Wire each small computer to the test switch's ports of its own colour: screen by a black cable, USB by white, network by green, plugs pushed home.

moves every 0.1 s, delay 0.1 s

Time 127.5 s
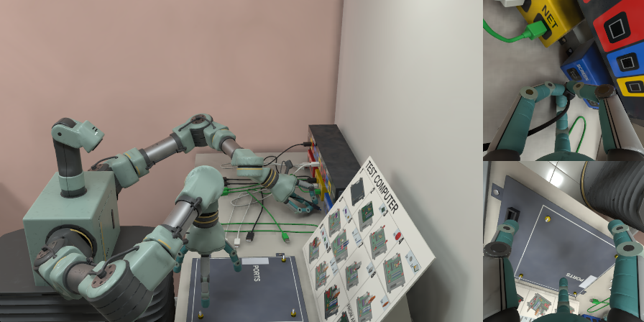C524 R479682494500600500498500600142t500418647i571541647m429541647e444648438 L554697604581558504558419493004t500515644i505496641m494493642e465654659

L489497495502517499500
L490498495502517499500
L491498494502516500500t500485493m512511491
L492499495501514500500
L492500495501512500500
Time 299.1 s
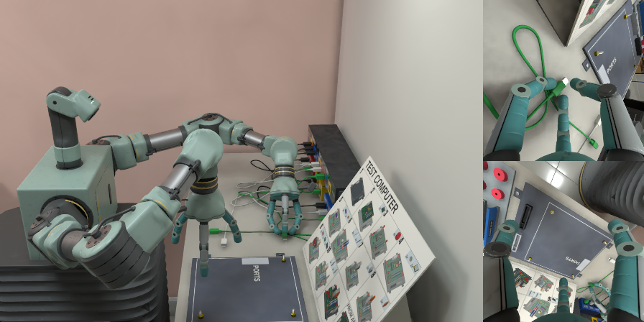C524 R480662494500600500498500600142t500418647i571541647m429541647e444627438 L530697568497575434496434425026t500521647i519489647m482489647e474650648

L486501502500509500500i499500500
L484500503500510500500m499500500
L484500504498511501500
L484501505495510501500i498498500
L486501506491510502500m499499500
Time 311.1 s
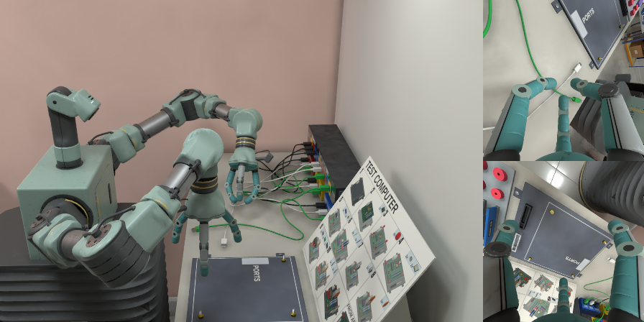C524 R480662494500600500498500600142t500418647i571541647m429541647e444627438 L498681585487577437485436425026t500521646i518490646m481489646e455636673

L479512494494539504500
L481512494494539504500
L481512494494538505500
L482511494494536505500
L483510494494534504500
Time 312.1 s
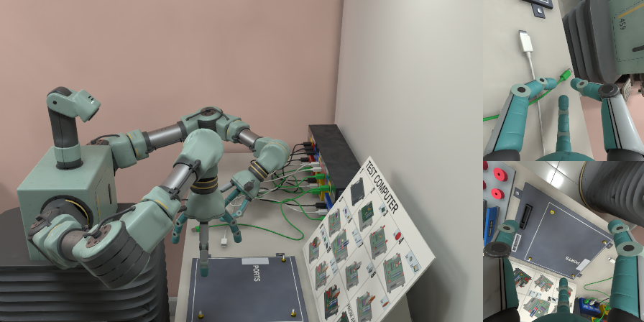C524 R480662494500600500498500600142t500418647i571541647m429541647e444627438 L483690581429563469442423475026t500521646i518489646m481489646e473644648

hold
hold
hold
L490503498
L481506496
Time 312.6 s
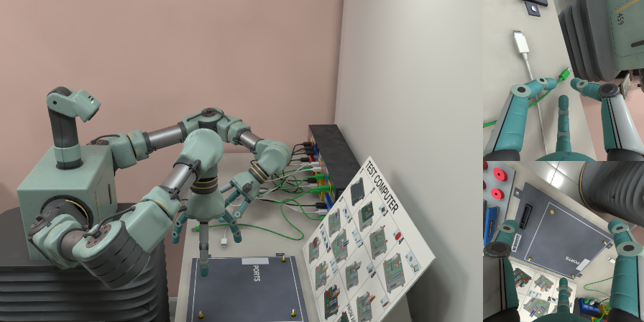C524 R480662494500600500498500600142t500418647i571541647m429541647e444627438 L482690581427563472441422477026t500521646i518489646m481489646e474644646

L472510494e497505510
L469511493500501500500e496506511
L474513494500501501500
L483513496499500502500
L491513499498500503500
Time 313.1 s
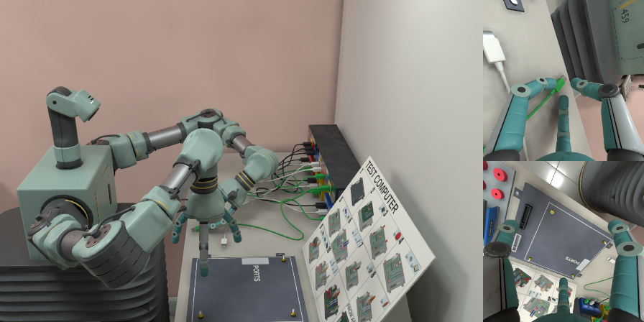C524 R479662494500600500498500600142t500418647i571541647m429541647e444627438 L472695579427563472442422478026t500521646i518489646m481489646e473646650

L496512500498500504500t500496500i497502500m503502500
L498509500t500497499i496502499m504502499
L499505500t500490496i487507494m513507494
Lt500482491i478511487m523511487
L499502501t500481490i476512484m524512484
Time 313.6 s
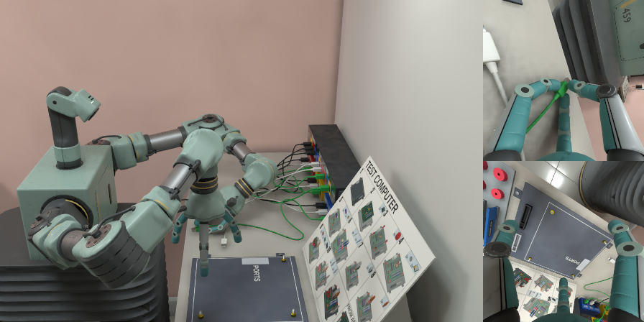C524 R480662494500600500498500600142t500418647i571541647m429541647e444627438 L470699578424559471445419479011t500514644i513495644m487495644e473651651

Lt500489494i479509487m521508487
Lt500494497i482506490m518506490
Lt500490494i477508485m523508485
Li476509484m524509484
L499496500t500489493i475509483
L498493500
L498488500
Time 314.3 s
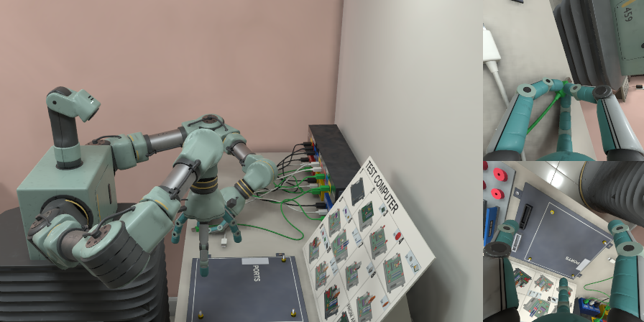C524 R480662494500600500498500600142t500418647i571541647m429541647e444627438 L470700578424559471445419479006t500508641i512497643m488497643e473651651

L498484501i475508483
L499480501501500497500m525508483
L499479501502500495500
L499484500t500490494
hold
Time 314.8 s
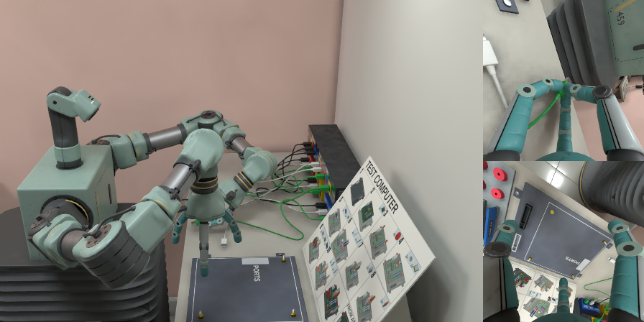C524 R480662494500600500498500600142t500418647i571541647m429541647e444627438 L470693578426561472443421478006t500508641i512497643m488497643e472647651

hold
L499499501
hold
L499498501500499499500
L502496503501494499500m525507483
L506492506502488498500i474508483
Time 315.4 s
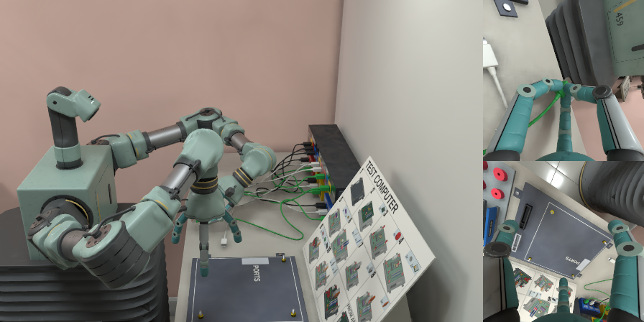C524 R480662494500600500498500600142t500418647i571541647m429541647e444627438 L470692578427563472441422478006t500508641i512497643m488497643e472646651

L513487511503479497500
L517483515504472495500i474507483e480489532
L521479517505467495500e475487536
L522478518506464494500m526507483e473486535
L523478517506463495500e472485532
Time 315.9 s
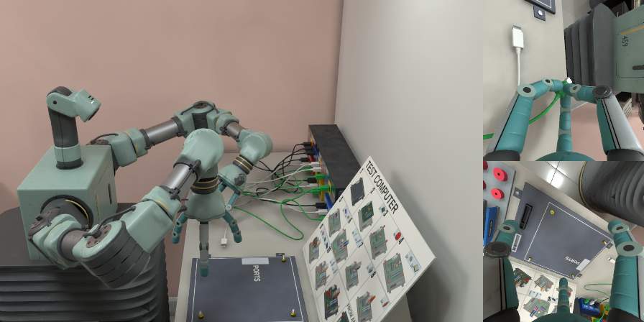C524 R480662494500600500498500600142t500418647i571541647m429541647e444627438 L476687581439567458446426460005t500508641i512497643m488497643e465642662

L524479517506463494500t500491495e472486529
L525481516506463495500e474486524
L526482515506463495500
L527484515505463497500i474507482
L527486514503463498500
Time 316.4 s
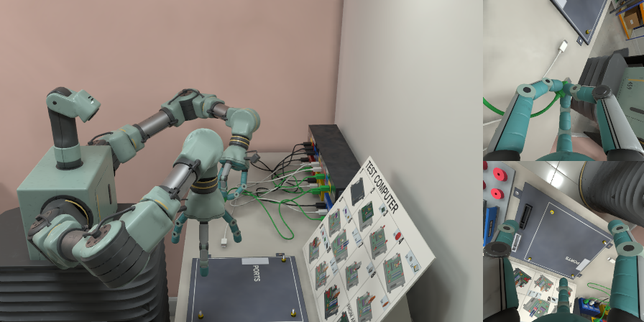C524 R480662494500600500498500600142t500418647i571541647m429541647e444627438 L489678589478576439475435428005t500508641i512497643m488497643e453636675

L528489513501462500500i473507482
L528490512501462500500
L529491512501462500500m526507482
L530491511501462500500e492483499
L531492510501462500500m527507482e496480494
